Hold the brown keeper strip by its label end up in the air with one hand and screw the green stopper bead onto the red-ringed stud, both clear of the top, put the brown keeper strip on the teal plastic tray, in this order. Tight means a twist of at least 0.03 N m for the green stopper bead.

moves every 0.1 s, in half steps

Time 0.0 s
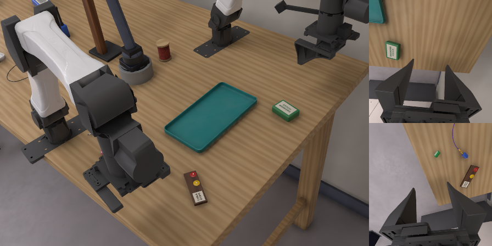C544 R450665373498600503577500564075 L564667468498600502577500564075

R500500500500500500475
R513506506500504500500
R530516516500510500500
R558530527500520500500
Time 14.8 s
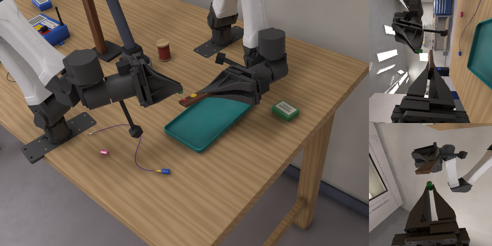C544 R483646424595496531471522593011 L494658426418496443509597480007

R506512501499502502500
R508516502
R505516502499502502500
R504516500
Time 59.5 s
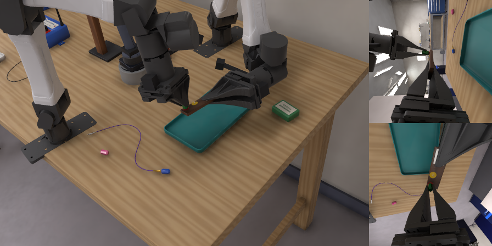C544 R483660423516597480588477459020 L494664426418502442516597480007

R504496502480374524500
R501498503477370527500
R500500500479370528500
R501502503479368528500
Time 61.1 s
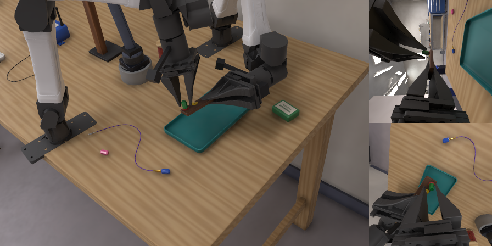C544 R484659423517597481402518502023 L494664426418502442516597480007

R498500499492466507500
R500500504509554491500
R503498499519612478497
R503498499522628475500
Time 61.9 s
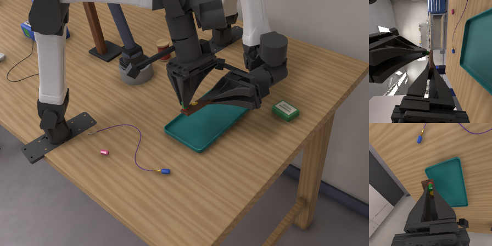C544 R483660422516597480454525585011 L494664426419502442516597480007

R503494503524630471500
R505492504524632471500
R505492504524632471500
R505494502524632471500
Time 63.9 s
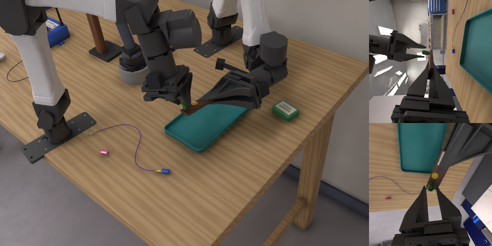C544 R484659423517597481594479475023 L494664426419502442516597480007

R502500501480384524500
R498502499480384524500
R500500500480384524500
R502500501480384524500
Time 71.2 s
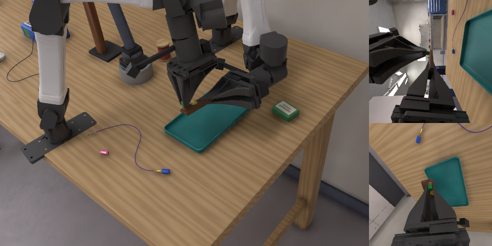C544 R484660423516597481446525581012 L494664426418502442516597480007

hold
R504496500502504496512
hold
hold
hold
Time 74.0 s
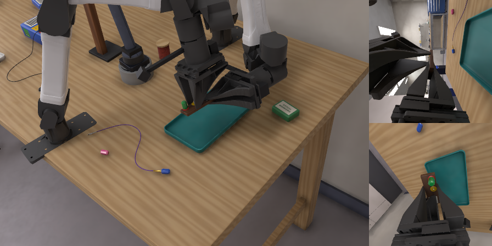C544 R489662424518597482442525577029 L494664426419502442516597480007

R498500499500500500510
R498500499500500500507
hold
hold
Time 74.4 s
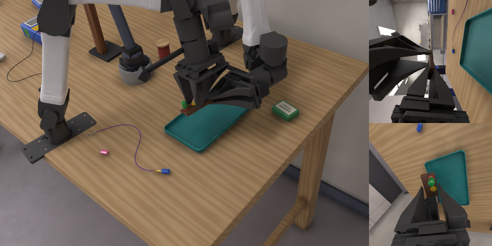C544 R489662424518597482442525577036 L494664426419502442516597480007

R499502497
R499508497
R499508497501500503500
R499506497
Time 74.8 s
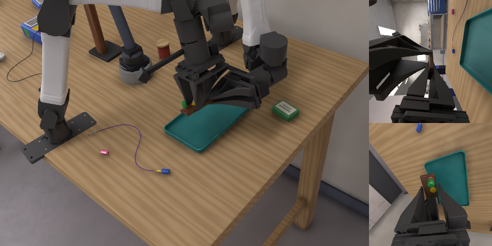C544 R489663424517597482442525577036 L494664426419502442516597480007

hold
R500502500500500500500
R500502500500500500464
hold
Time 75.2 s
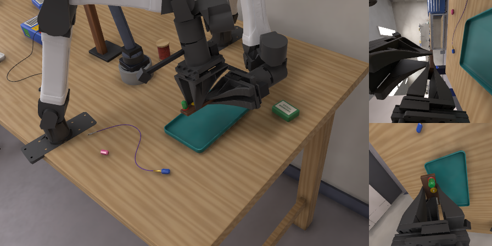C544 R489663424518597482442525577029 L494664426418502442516597480007

hold
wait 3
L502498496502498501529
hold
hold
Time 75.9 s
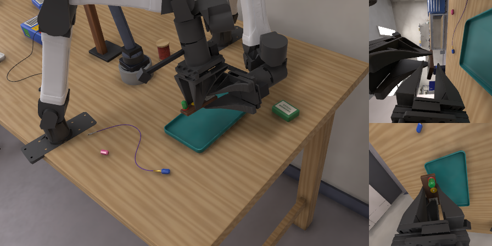C544 R489663424517597482442525577029 L494664426418502442516597481036

L499498497500498500500
L514498504
L539496520500496500500
R501516512505502504500 L567492531500492500500
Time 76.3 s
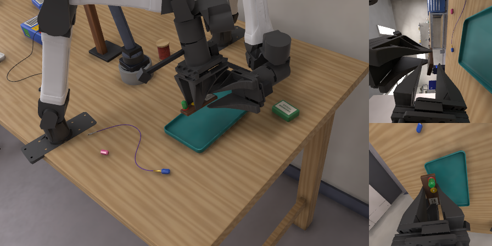C544 R489663424517597482442525577029 L498664428419502441517597481036

R503538532513506510500 L600488532500484500500
R508568550522510519500 L623482525500476500500
R511592567529514524500 L636476520498468499500
R511600562525512522500 L640474520498464499500
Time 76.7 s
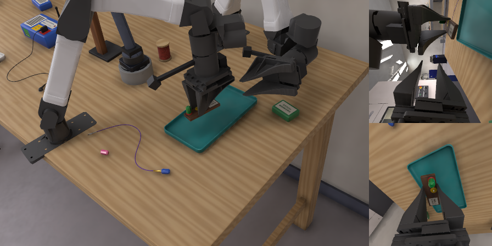C544 R490677433505600496445506583029 L521660432431502428520597483036

R505592542516510514500 L640474525498460499500
R503570521508504506500 L635474531500462500500
R501548507 L626472538500464500500
R498532504 L607474536498468499500
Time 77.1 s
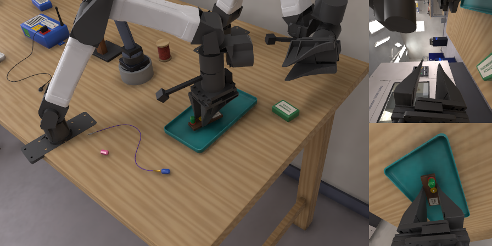C544 R491688437501600501447500585029 L546657438451502413523597489036

L581478530498476499500
L552484521498484499500
R497508501 L527488512
hold
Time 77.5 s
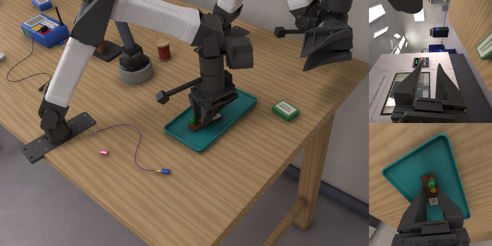C544 R491689437501600501447500585029 L555655442460502408524597491036

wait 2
R497512503
R497516503
R497516501
R497516501
hold
R497516503
R497514503501502503515
R497508501
R498500504
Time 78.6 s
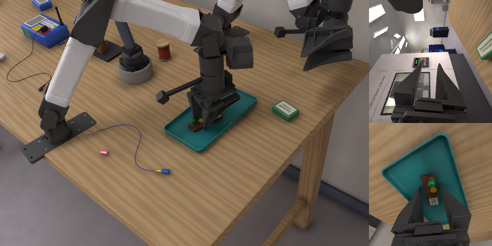C544 R491689437501600501448500585044 L555655442460502408524597491036

R498498504
R502496501500500500500
R503484503
R502464501
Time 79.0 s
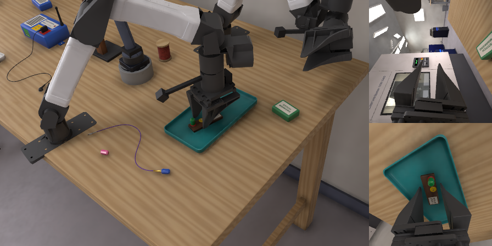C544 R491687437500600501448500585044 L555655442460502408524597491036

R502434501
R502414501
R501412503
R501428503500500500500
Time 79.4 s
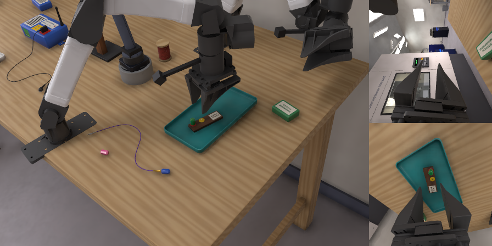C544 R491673437500600501448499585044 L555655442460502408524597491036

R498456504
hold
hold
hold
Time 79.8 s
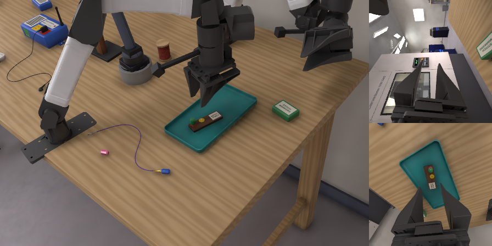C544 R491670437500600501448499585044 L555655442460502408524597491036

hold
hold
hold
hold
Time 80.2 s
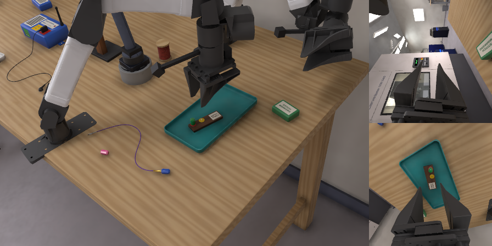C544 R491670437500600501448499585044 L555655442460502408524597491036

hold
hold
hold
hold
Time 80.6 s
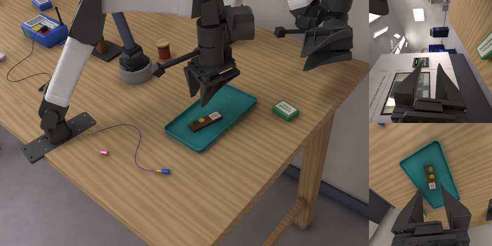C544 R491670437500600501448499585044 L555655442460502408524597491036

done
